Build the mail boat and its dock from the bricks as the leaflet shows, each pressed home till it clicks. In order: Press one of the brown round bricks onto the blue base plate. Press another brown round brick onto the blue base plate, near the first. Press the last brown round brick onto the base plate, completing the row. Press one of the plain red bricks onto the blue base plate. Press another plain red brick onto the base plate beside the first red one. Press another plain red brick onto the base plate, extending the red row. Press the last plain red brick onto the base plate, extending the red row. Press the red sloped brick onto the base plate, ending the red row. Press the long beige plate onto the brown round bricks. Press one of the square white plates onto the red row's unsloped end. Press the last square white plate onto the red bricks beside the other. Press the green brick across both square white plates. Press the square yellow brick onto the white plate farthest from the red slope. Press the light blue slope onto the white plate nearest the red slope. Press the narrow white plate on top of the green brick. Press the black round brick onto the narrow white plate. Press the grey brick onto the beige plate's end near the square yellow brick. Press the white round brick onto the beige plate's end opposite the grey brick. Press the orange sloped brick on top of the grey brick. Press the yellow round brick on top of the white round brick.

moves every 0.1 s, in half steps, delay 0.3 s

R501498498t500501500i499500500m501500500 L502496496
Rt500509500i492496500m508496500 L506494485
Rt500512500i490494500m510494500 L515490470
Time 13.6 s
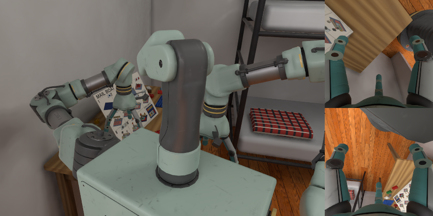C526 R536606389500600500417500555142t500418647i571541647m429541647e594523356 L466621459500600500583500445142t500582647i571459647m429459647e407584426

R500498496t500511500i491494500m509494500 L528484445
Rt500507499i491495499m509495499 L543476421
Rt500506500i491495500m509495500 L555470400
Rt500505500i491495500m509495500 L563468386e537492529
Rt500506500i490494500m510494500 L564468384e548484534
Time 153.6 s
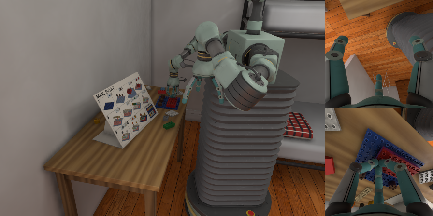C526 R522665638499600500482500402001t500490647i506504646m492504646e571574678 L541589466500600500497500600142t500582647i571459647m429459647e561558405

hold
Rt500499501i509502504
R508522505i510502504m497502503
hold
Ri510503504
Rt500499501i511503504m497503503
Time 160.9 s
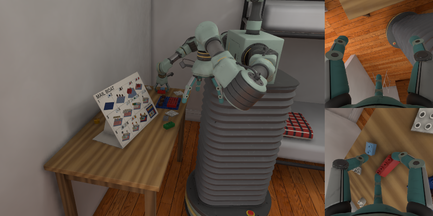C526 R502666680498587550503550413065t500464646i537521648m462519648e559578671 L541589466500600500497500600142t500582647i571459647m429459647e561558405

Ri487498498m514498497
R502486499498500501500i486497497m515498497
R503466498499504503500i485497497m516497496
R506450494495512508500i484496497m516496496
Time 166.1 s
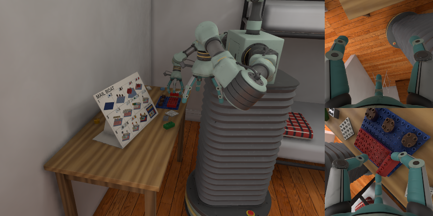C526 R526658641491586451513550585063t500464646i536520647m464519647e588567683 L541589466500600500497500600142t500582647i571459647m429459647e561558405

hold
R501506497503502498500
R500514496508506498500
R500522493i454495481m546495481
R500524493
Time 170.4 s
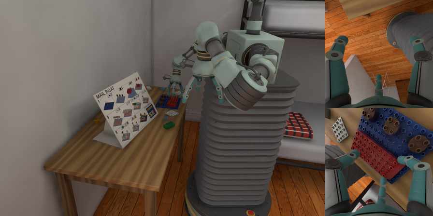C526 R525664638490588454516547587092t500443647i537537645m463537646e585570682 L541589466500600500497500600142t500582647i571459647m429459647e561558405

Rt500498500i488496500m511500499
R501498497i490495500m508500499
Ri492495500m506499500
Ri493494500m504498500
Ri495494500m502498500
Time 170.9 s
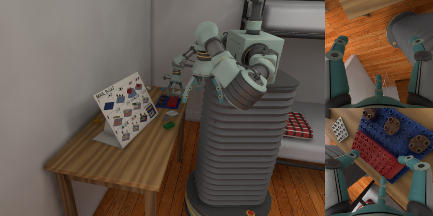C526 R525664638490588454516547587093t500443647i538538646m463538646e585570682 L541589466500600500497500600142t500582647i571459647m429459647e561558405

Ri497495500m500498500
R502496499500500500500i499496500m499498500
Ri501496500m497499500
Ri503497500m496499500
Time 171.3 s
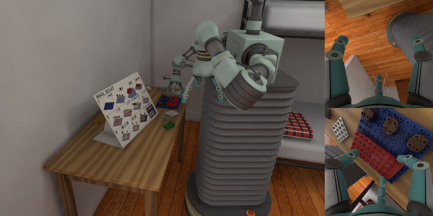C526 R525664638490588454516547587092t500442647i538534646m462536646e585570682 L541589466500600500497500600142t500582647i571459647m429459647e561558405

Ri506498500m492496500
R502498499i509500500m491496500
Ri509500500m493497500
Rm496499500
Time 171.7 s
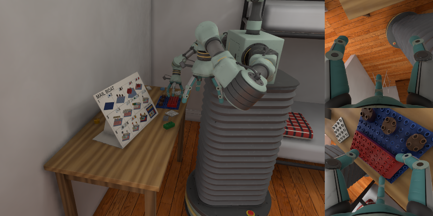C526 R525664638491588454516547587091t500442647i540530647m459534646e585570682 L541589466500600500497500600142t500582647i571459647m429459647e561558405

hold
hold
hold
hold
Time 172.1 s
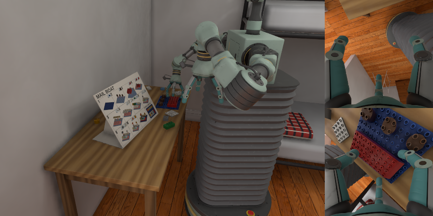C526 R525664638491588454516547587099t500442647i549529647m450529646e585570682 L541589466500600500497500600142t500582647i571459647m429459647e561558405

hold
R496480500504488507500t500510500i493496500m507495500
R488464500507474515500t500514500i490494500m510494500
R477456500510458524500i490494500m510494500
R471462499514444531500t500507500i490494500m510494500
R467472499518436533500t500511500i490494500m510494500
R465480500519432535500t500501500i499499500m501499500
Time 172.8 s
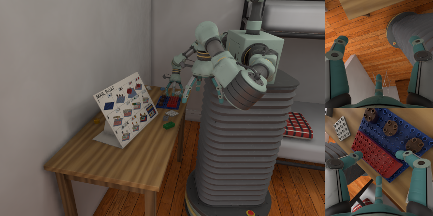C526 R524661638490589455508546589082t500452647i543525647m457525647e585570682 L541589466500600500497500600142t500582647i571459647m429459647e561558405

R463484501519432535500t500508498i491495498m509495498
R465488500519432535500t500504500i497498500m503498500
R465488500520432532500i496498500m504498500
R465490500520432532500t500504500i494497499m506497499
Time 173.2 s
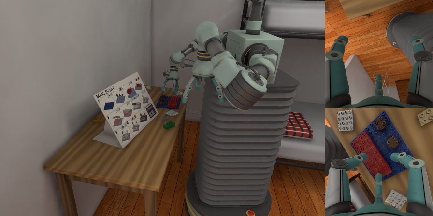C526 R518657638489591460470536589065t500460647i535520647m465520647e584569682 L541589466500600500497500600142t500582647i571459647m429459647e561558405

R464492499521430531500t500513496i483490494m517490494
R465494500520430530500t500503500i497498500m503498500
R465494500522430529500t500496501i506503502m494503502
R465494500522430529500
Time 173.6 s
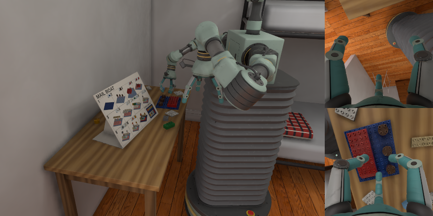C526 R512656638486592464434518573049t500467646i528516645m472516645e581570681 L541589466500600500497500600142t500582647i571459647m429459647e561558405

R465494500522430529500t500496501e470506490
R465496500523430526500e468504489
R462496500523430526500
R465496500525428525500
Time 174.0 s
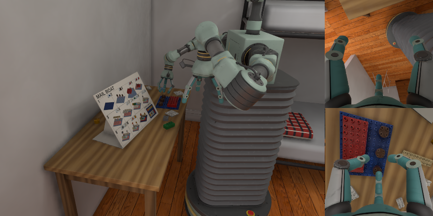C526 R507655639484594470410499544051t500466646i529516646m471516646e577572680 L541589466500600500497500600142t500582647i571459647m429459647e561558405

R465496500523428523500
R465494500525428522500
R465494500525428522500
R464494499525428522500
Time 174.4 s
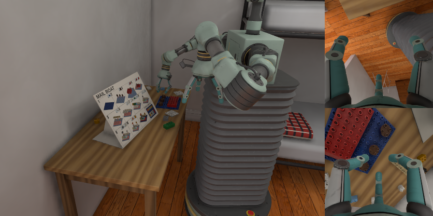C526 R500655639481595475402482505053t500465647i530517646m470517646e573573679 L541589466500600500497500600142t500582647i571459647m429459647e561558405

R465496500526428519500
R465496500528428518500
R465496500527428517500
R463494501527428517500
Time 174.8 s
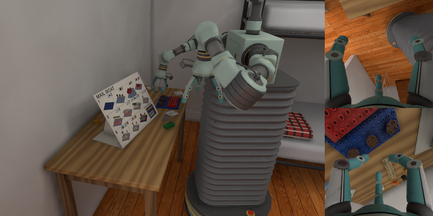C526 R495655639479596480410473465053t500465647i530517646m470517646e569574677 L541589466500600500497500600142t500582647i571459647m429459647e561558405

R463494501528428516500
R465494500528428516500
R464496499530428515500
R465496500529428513500
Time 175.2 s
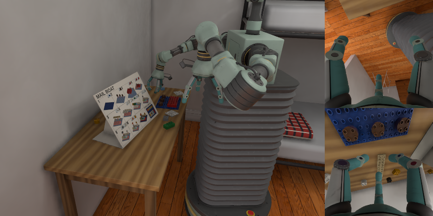C526 R489654640477596485434473430053t500465647i530517646m470517646e565576675 L541589466500600500497500600142t500582647i571459647m429459647e561558405

R464496499530428510500
R465496500530428510500
R465496500530428510500
R465496500531428509500
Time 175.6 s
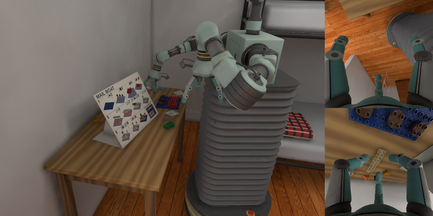C526 R483654640475596491469483407053t500465647i530517646m470517646e561578672 L541589466500600500497500600142t500582647i571459647m429459647e561558405

R465496500530428507500e469502479
R465496500532428506500
R466496502532428506500
R465498500534428505500
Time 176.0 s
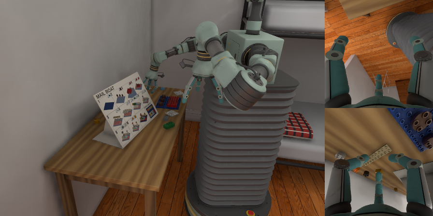C526 R477654640473596496508498400053t500465647i530517646m470517646e557579670 L541589466500600500497500600142t500582647i571459647m429459647e561558405

R465500500533428504500
R465502500533428501500
R463502501533428501500
R465504500533428501500
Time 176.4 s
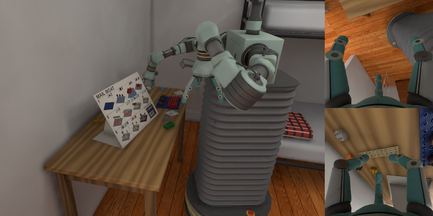C526 R471654641470595501545515412053t500465647i530517646m470517646e552579667 L541589466500600500497500600142t500582647i571459647m429459647e561558405

R465510500535428500500
R467514499532432499500
R472520501528446499500
R482524502519462500500
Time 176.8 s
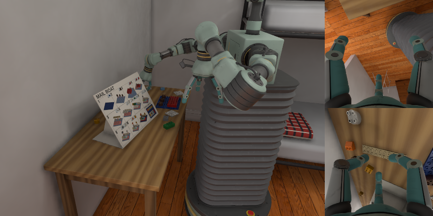C526 R465655641469595506575529440053t500465647i530517646m470517646e548581663 L541589466500600500497500600142t500582647i571459647m429459647e561558405

R491518501512478500500
hold
hold
R503498501
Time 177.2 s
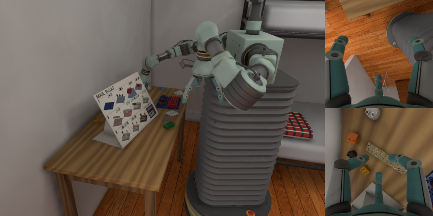C526 R460658641467594511588535469053t500465647i530517646m470517646e544583659 L541589466500600500497500600142t500582647i571459647m429459647e561558405

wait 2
R503516501
R503534501
R503550501
R501552502498498501500
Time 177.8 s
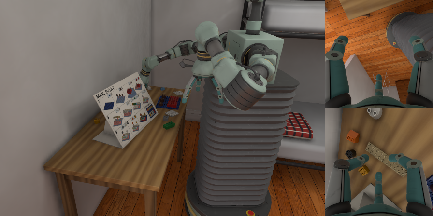C526 R460659641467594511589535472053t500465647i530517646m470517646e543584658 L541589466500600500497500600142t500582647i571459647m429459647e561558405

R503546501
R501534502
R503520501
hold
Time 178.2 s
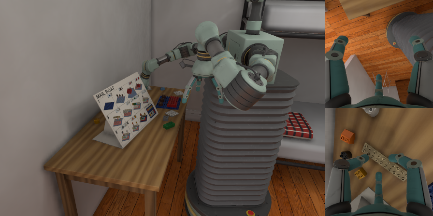C526 R460666641467594511589535472053t500465647i530517646m470517646e543587657 L541589466500600500497500600142t500582647i571459647m429459647e561558405

Rt500504500i497499501m503499501
Rt500512500i490495501m510495501
Rt500512500m510495500
Rt500513500i489495500m511494500
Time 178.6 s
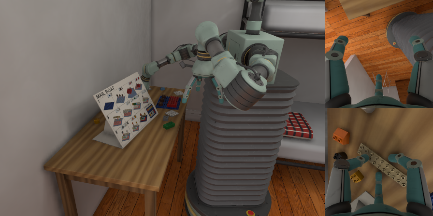C526 R460670641466594510589535472053t500465647i530516646m470517646e543589655 L541589466500600500497500600142t500582647i571459647m429459647e561558405

Rt500504499i496499499m504499499
Rt500502498i495498497m505498497
R502500499t500501498i493498497m507498497
hold
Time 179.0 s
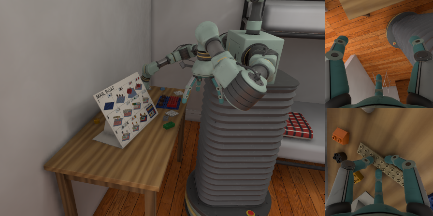C526 R460670642466594510589535472030t500479647i521511647m479511647e543589655 L541589466500600500497500600142t500582647i571459647m429459647e561558405

Rt500503499i493498498m507498498
Rt500503499i492498497m508497497
Rt500503499i490497497m509497497
Rt500503499i489497496m510497496
Rt500503499i488497496m511497496
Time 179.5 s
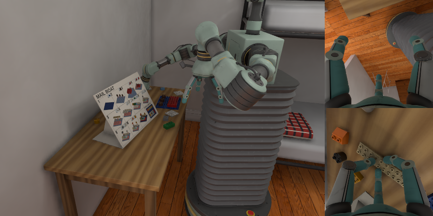C526 R460671641466594510589535472024t500483644i520509646m481509645e543589655 L541589466500600500497500600142t500582647i571459647m429459647e561558405

Rt500503499i488497495m512496495
Ri487496494m513496494
Rt500503499i486496494m514496494
Rt500502499
hold
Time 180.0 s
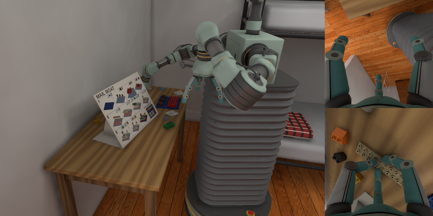C526 R460671641466594510589535472020t500487643i519507645m480507645e543589655 L541589466500600500497500600142t500582647i571459647m429459647e561558405

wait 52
R502494499
R502488499
R504472500500502500500
R509456499500508500500
R523440495498520497500
